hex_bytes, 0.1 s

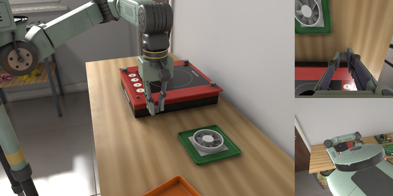R 14 361 587, -1 100 0, -96 -1 -28, 19. Base. Camera 441, -2 50 87, 100 3 0

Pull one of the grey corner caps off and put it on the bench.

8467DF8B9800800800EBA800800800
